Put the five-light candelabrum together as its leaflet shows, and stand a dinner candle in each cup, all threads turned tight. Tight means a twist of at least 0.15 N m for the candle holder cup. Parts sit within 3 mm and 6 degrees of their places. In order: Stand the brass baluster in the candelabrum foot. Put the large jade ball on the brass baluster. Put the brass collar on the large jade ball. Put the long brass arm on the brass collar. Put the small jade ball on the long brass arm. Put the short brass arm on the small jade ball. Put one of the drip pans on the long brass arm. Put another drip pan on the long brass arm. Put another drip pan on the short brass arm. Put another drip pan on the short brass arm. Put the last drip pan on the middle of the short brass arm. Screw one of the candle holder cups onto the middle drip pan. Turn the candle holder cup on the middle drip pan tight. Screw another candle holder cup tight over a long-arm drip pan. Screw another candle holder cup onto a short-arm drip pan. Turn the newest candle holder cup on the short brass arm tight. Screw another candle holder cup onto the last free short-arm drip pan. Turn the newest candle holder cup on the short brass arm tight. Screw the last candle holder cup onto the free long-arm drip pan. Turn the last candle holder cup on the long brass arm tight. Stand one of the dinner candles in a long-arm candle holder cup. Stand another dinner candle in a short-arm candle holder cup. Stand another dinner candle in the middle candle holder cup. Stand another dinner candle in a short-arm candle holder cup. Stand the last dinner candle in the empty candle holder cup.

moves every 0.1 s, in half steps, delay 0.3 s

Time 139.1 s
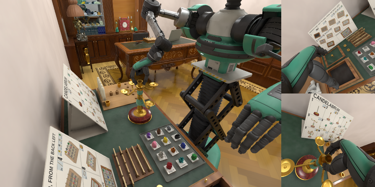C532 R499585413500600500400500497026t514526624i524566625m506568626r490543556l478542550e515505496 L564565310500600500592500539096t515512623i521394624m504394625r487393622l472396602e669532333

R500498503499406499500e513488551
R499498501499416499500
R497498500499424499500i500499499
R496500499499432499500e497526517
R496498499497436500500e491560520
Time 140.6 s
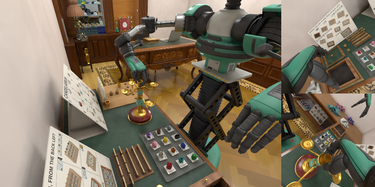C532 R498585414500600499580500440026t514526624i524567625m506568626r490543556l478542550e513529496 L564565310500600500592500539096t515512623i521394624m504394625r487393622l472396602e669532333

R500498500503462500500
hold
hold
Ri499498499
R497500500
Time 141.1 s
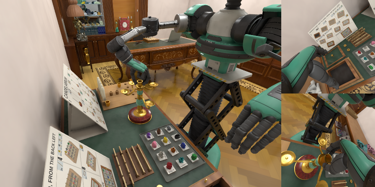C532 R499585414501600499600499504026t514526624i524566625m506568626r490543556l478542550e515527479 L564565310500600500592500539096t515512623i521394624m504394625r487393622l472396602e669532333

R497500500501504501500t502501500i499501501m500499500r500497510l501497509
R499502501501514501500t502505499i500499500m500497499l501497508
R500502503500538500500t502508498i500497499m500495498r500499504l501499504
R499502504500574500500t501506499i500497499m500496499r500500497l500501498
R499500504500604500500t501507499i499497500r500500497e490498607
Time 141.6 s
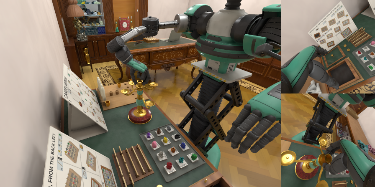C532 R498585414500600500600500502025t514527624i524567625m506568626r490541561l479540555e515527480 L564565310500600500592500539096t515512623i521394624m504394625r487393622l472396602e669532333

R500500503500618500500t501507499m500496499r500500497l500500498
R500500503499620501500t501508498i499495499m500495498r500500497l500501498e505482617
R501500501499620501500t501509497i499494498m500494497
R501500501499614501500i499494498r500501497l500501498e515460585
R501500501497598500500l500501498e515450558
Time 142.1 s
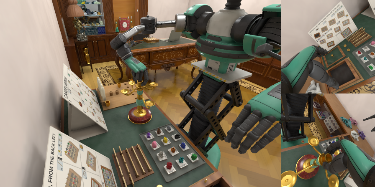C532 R498585414500600500574500433022t515529624i524567625m506567625r490541560l479540555e514527504 L564565310500600500592500539096t515512623i521394624m504394625r487393622l472396602e669532333

R501500501499584501500m499494499
R501500501500578500500r499501499l500500499
R501498501500576500500e506468509
R501500501500576500500
R500500500500578500500
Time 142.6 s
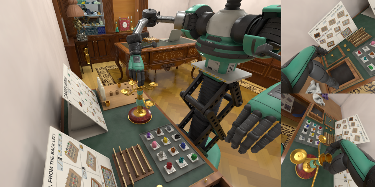C532 R499585414500600500496500400022t515530623i524566625m506567625r490542557l478542552e517515518 L564565310500600500592500539096t515512623i521394624m504394625r487393622l472396602e669533333

R500500500500586500500
R500500500500596500500
R500498497500608500500
R500498497501616501500
R499500499501618501500e488506398
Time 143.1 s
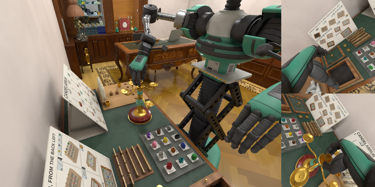C532 R499585414501600500433500426022t515530623i524567625m506567625r489542556l478542551e516513514 L564565310500600500592500539096t515512623i521394624m504394625r487393622l472396602e669533333

R499498499501620501500
R499498499501620501500e502516393
R499500499501620501500e509518397
R499500499501618499500e517500400
R499498499501618499500e521496413
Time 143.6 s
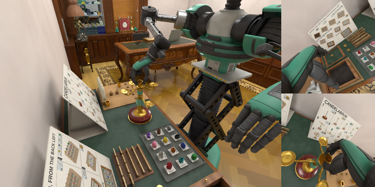C532 R499586414501600499402501518022t515529624i524566625m506566625r489542556l478542551e514516489 L564565310500600500592500539096t515512623i521394624m504394625r487393622l472396602e669532333

R499498499501586501500
R500498500501542501500
hold
R500498500499500499500t501510498i499496499m501496498r500501499
Rt501506499i500498500m501498499
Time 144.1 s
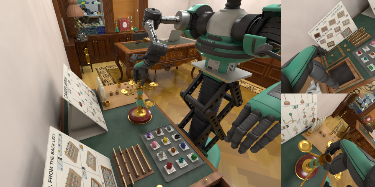C532 R499586413500600500452500588022t514529623i524566625m506566625r489542556l478542551e517518472 L564565310500600500592500539096t515512623i521394624m504394625r487393622l472396602e669532333

R500498500500492500500t500503500i500499500m500499500e500490503
R499498501500478500500t500499500i500499500m499500500r500499500e498482510
R499498501500448500500i500500499m499500500
R499500501499412499500t500499500i500501500
R501500501499388499500i500501500
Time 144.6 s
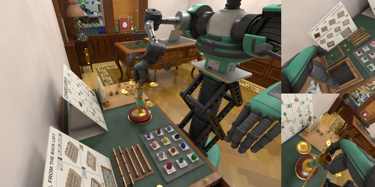C532 R499586413500600499450501587023t514528624i524567625m506567626r490543556l478542551e517516473 L564565310500600500592500539096t515512623i521394624m504394625r487393622l472396602e669532333

R503500503500382500500e490466588
R503498503500382500500t499501499i500499500
R501498501500382500500e500480600
R501498501499382499500
R500500503499382499500e511496603
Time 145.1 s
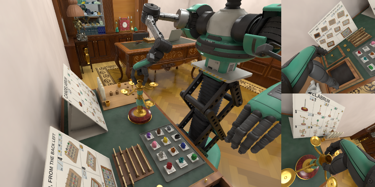C532 R499586413501600500402501522026t515526624i524567625m505567626r490542556l478542551e515509491 L564565310500600500592500539096t515512623i521394624m504394625r487393622l472396602e669532333

R500498503497390500500t500501500
R500500503497400500500e515488558
R500500500499410499500t500502500
R497498500499420499500t500501500
R497498500499426499500
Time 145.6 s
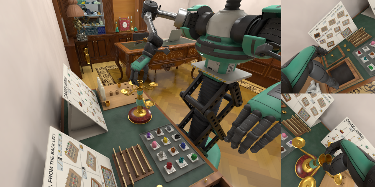C532 R499585414500600500429500429025t514527623i524567625m505568626r490542556l478542551e517507513 L564565310500600500592500539096t515512623i521394624m504394625r487393622l472396602e669533333

R494498500497430500500e494552517
R496498499500426500500e490576507
R496500501500418500500t499501500
R499500501499412499500
R500502500499400499500t500501500
